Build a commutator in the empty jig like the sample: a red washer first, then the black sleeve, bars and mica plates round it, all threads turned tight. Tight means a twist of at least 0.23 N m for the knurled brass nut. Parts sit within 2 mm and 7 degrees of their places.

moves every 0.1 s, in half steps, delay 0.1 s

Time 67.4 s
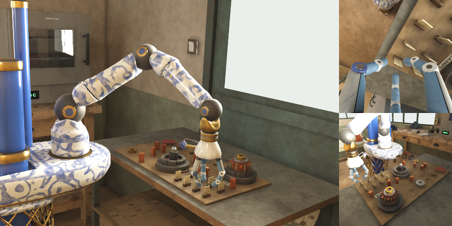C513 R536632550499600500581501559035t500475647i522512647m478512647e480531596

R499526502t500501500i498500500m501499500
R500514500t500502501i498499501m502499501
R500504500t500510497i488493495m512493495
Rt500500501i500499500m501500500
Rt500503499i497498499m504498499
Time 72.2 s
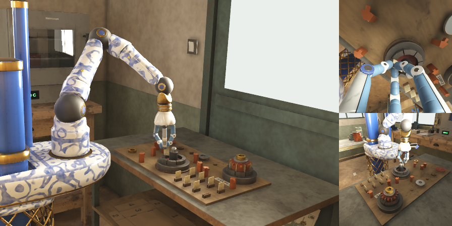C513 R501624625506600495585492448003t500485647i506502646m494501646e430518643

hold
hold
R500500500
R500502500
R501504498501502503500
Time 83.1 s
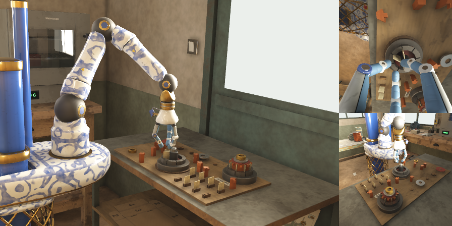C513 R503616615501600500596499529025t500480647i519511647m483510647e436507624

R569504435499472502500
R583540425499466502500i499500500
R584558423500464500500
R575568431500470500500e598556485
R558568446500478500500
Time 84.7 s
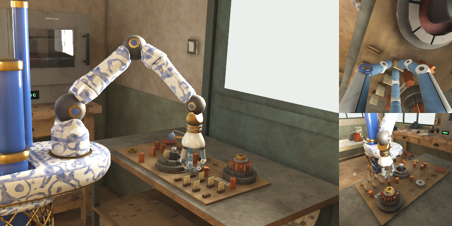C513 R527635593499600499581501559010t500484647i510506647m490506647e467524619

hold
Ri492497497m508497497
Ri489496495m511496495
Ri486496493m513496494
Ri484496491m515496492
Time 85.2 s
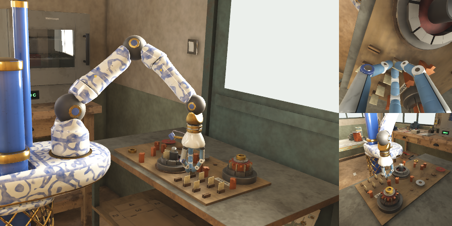C513 R527635593499600499581501559004t500484647i507502646m493502646e467524619

Rt500502499i482496489m517497490
Ri480497488m518498489
hold
R500496500
R500480500
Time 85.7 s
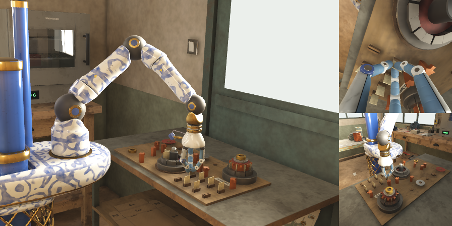C513 R527635593499600499581501559003t500484647i506502645m494502645e467524619

R497462501500498500500
R483450510501492498500
R464446527503484497500
R437444544504470495500
R420446556507458494500e402434481
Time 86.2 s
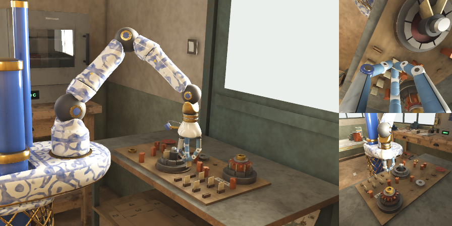C513 R520623598502600501573498569003t500484647i506502645m494502645e455513617

R417458558507460494500e407442474
R427472553506466496500e425456472
R451498537504478500500
R472522521502488501500
R487534510
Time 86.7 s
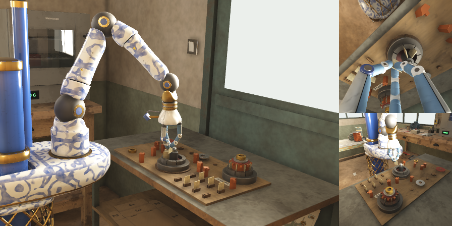C513 R504619610505600506553492585003t500484647i506502645m494502645e440503613

R497534503
R500522500
hold
hold
hold
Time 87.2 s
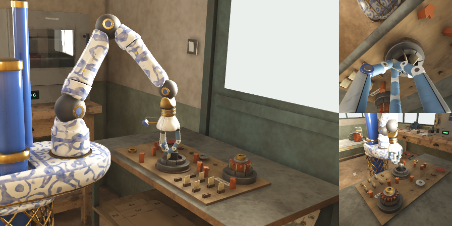C513 R504624610505600506552492585003t500484647i506502645m494502645e442505614

R502502501
R504504501503500499500
R504504501
hold
R500502500
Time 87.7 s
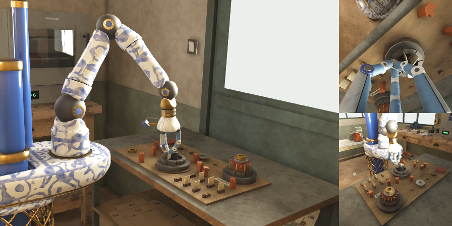C513 R504624610505600508552491585003t500484647i506502645m494502645e443505614

R500502500
R500502500
hold
R500502500
hold
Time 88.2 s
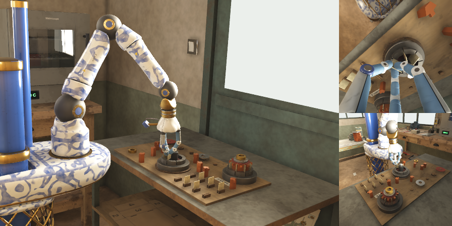C513 R504625610505600508552491585003t500484647i506502645m494502645e443505614

R500500500
Rt500501500i496500498m504501498
Ri494500497m507501497
Ri492501496m509501496
Rt500502499i490500494m512500494
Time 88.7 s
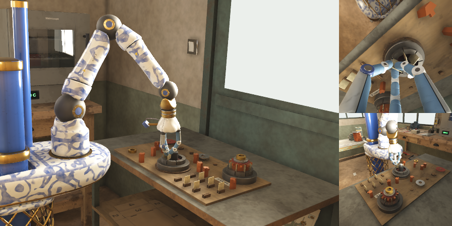C513 R504625610505600508552491585004t500485647i507503645m493503645e443505614

Ri487499492m514499492
Ri485497491m516497491
R501500498
hold
R501500496
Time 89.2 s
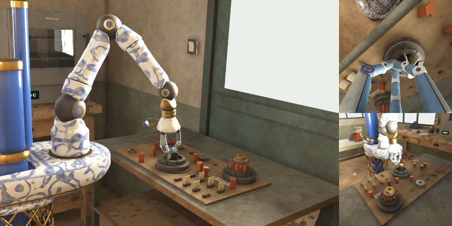C513 R504625610505600508552491585003t500485646i507504645m494503645e443506614

hold
R500500500
R497500503
R495500502
R495500502
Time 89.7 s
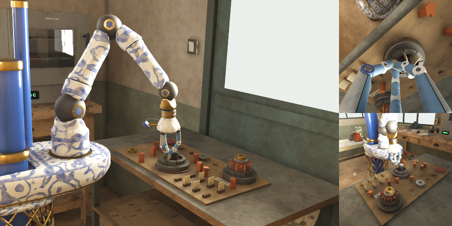C513 R504625610505600508552491585003t500485646i507504645m494503645e443505614

R499500502
R504500500
R505500498t500499500i496498499m503498499
Rt500498501i493497498m504497498
R501502498i490496497m507496497
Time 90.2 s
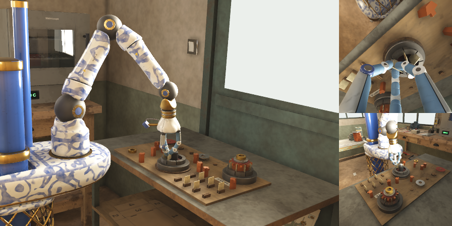C513 R504625610505600508552491585005t500484647i507503646m493503645e444506614

Ri487496495m510496495
R501504503495500502500t500501500i485497493m513497494
R502508505491500505500t500503499i484498491m516498492
R502510507491500505500
R503510508491500505500
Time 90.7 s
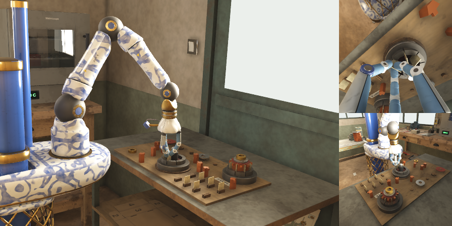C513 R505627611502600503552496585003t500484647i505502646m493501646e445508617

R502510505492500503500
hold
hold
Rt500501499i502502501m498501500
Ri509505501m492505500
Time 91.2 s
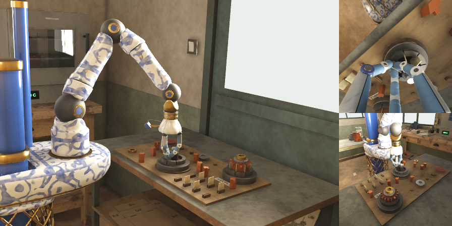C513 R505628611501600500552500585004t500484647i506502646m492502646e446509620

Rt500502499i508505500
Ri508505499m492505499
Rt500500499i507504501m497502500
Rt500499500i508505503m500500501
Ri507505505m502499501
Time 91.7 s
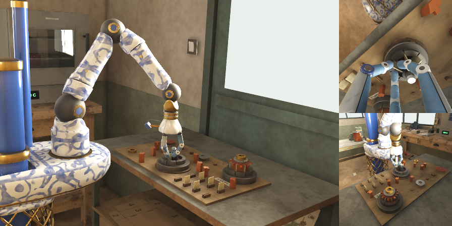C513 R505628611501600500552500585015t500485646i513506645m484507646e446509620

Ri504503504
Ri502503504
hold
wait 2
Ri504503501
Ri505503499
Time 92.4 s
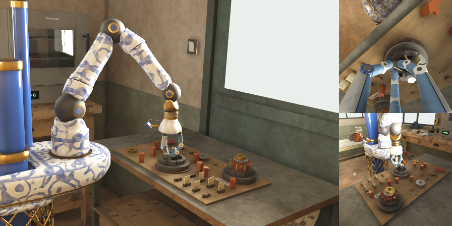C513 R505628611501600500552500585014t500485646i512506648m486506646e446509620

Ri507504499
Rt500499500i502502499m500502500
R499488502t500495500i506505500m497504500
R499470502499502502500i506505501
R504448491499504502500
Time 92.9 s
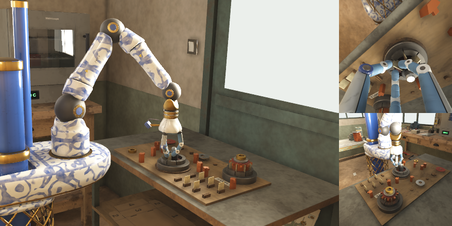C513 R505625611500600500553500585022t500481646i517510646m484509646e444508619

R508434480500508500500i501501501
R518446455500514500500
R525474430499520502500i499499500
R536506409497524501500e545518496
R540532398498528499500e567532499
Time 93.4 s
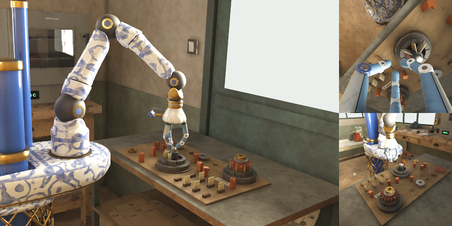C513 R510616598500600499564501577024t500480646i518510647m483510646e446506614

R542548394500530500500
R541554396500528500500
R533556412498522499500
R524556434498516499500
R515548463
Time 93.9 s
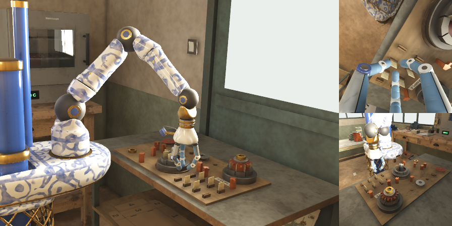C513 R519630573499600499580502560024t500480646i518510647m483510646e466518609

R506540485
R501526498
R499510502501502498500
hold
R500498500500500500500
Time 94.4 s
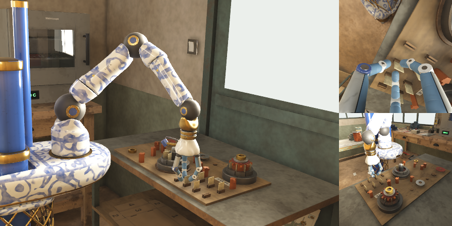C513 R520635572499600499581501559024t500480646i518510647m483510646e469521608

R500500500
Rt500503500i497499500m504498500
Rt500505500i490494499m510495499
Ri490494499m510494499
Ri489494498m510494498
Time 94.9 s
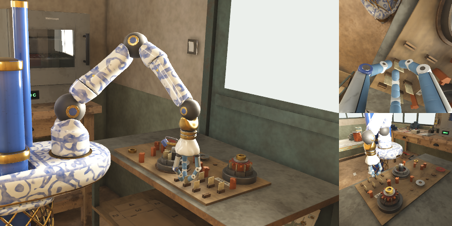C513 R520635572499600499581501559011t500484646i511506646m490506646e469521608

Ri493496498
Ri494497498m505497498
Ri491496495m508497496
Ri488496493m511497494
Ri486496491m514497492
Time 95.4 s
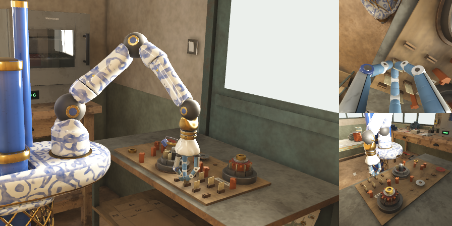C513 R520635572499600499581501559004t500485646i507502645m493502645e469521608

Ri484497490m516498491
Ri482497489m518499490
Rt500500501i480498488m519500489
hold
hold
R500486500
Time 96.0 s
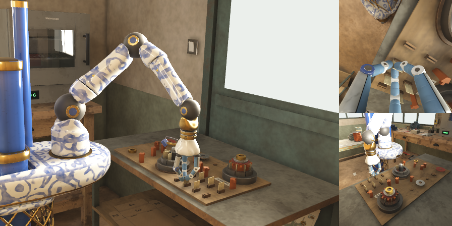C513 R520635572499600499581501559003t500484647i506502645m494502645e469521608

R500466500
R496452516501486498500e468476509
R490448537501468498500
R485454561503446499500
R482460579505424498500
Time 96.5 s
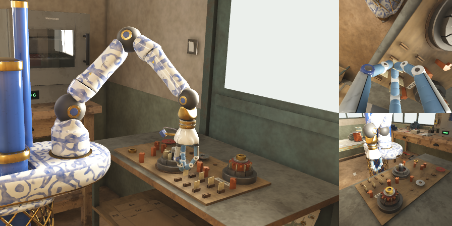C513 R518624579501600500566499575003t500484647i506502645m494502645e460513609

R481466587505412498500
R481470585507410498500
R481474585507414498500
R481478585508420501500
R484494569506442502500e490496509
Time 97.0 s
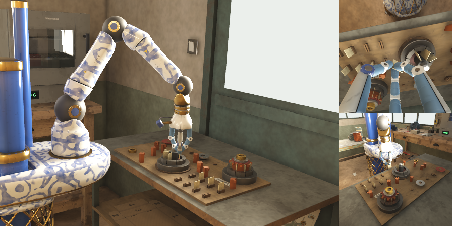C513 R513617602499600506493494600003t500485647i506502645m494502645e449506607

R491518546504466501500
R495534524502486501500
R499538508
R500528500
hold
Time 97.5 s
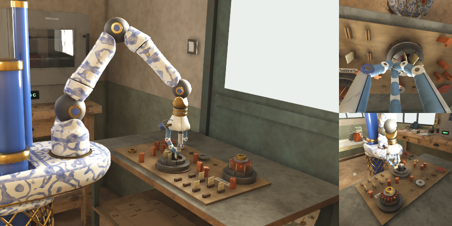C513 R512624608497600507477492597003t500485647i506502645m494502645e452508610

hold
hold
hold
R501502503
R500504506502498501500
R500504506
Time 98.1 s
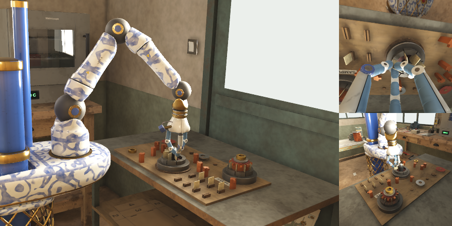C513 R512624608497600508477492597003t500485647i506502645m494502645e452508610

R499504502502500501500
hold
hold
R500502500
hold
hold
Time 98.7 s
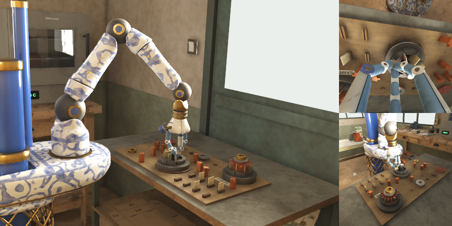C513 R512625609497600509477491597003t500485647i506502645m494502645e453509610

hold
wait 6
R503500499502500501500
hold
R504500501
hold
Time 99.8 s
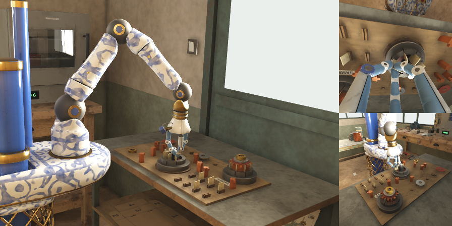C513 R512625609496599510477490597003t500485647i506502645m494502645e454509610

R498500499i498500499m503500499
R494500498i496501499m505501499
R494500498i494501498m507501498
R496502499i490500497m510501497
R502502501i487499495m513500495
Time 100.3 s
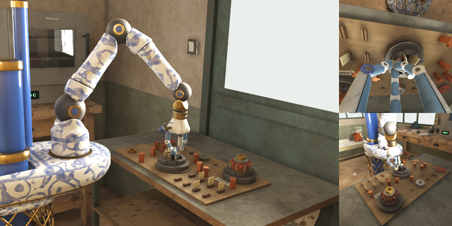C513 R512625609496599510477490597004t500485647i507503646m493503645e453509609

R500500500i484498492m514499493
Ri482496489m516497490
hold
Ri497499498m502499498
Ri495498496m505498497
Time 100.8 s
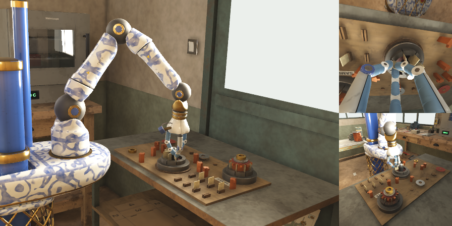C513 R512625609496599510477490597004t500484647i506503646m494503645e453509609

R500498500i493498495m507498496
Ri490497493m511498494
Ri487498492m513498493
Ri485498492m515498492
Ri483499492m517499492
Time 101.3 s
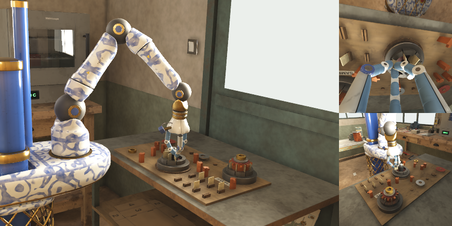C513 R512625609496599510477490597003t500484647i506502644m494502644e453509609

hold
hold
hold
hold
R502502501502498501500
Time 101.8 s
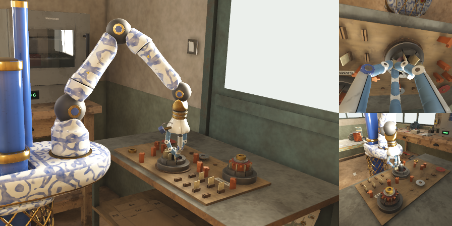C513 R512625609496599510477490597003t500484647i506503645m494502645e453509609

R502504501
R500500500500500500500i497500499m502500499
Ri495499498m504499498
Ri492499497m507499497
Ri490498496m510499495
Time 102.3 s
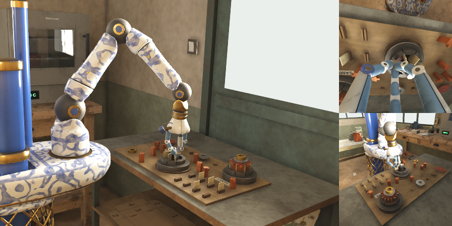C513 R512625609496599510477489597004t500484647i507503645m493502646e453509609

Ri487498494m513499493
Ri485498492m515498491
Ri484498491m518498490
R501500498
R501498498
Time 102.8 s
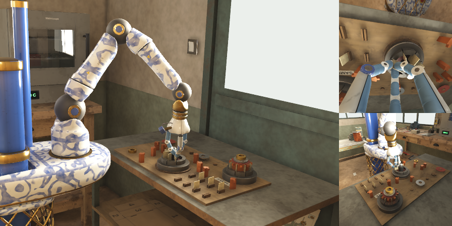C513 R512625609496599510477489597003t500484647i506502645m494502645e453509609

R503498499i497500498m504500498
R504498501i495500497m506500498
R504500501i493500496m509500497
R502502501i489499494m512499495
Ri487499493m514499493
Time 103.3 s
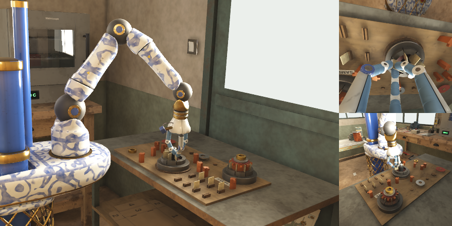C513 R512625609496599510477489597004t500484647i507503645m494503646e454509609

R500502500i484498492m516498492
R500502500
R500502500
hold
R500502500
R499504502498500499500
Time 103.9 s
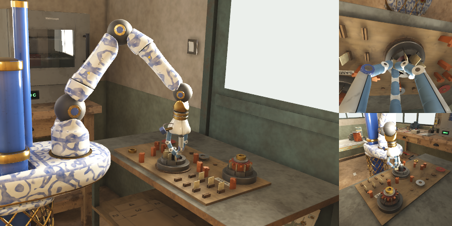C513 R513626609496599510477489597004t500484647i507503645m494503646e454509609

R499506504494500498500
R498508506491500496500
R497510507491500496500
R499510508490500498500
R500506504492500499500
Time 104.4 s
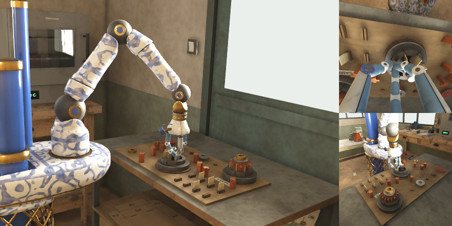C513 R512628610498600504476496597004t500484647i507503645m494503646e453510613

hold
hold
R500500500
Ri500500499m498501500
Ri508505500m492505500
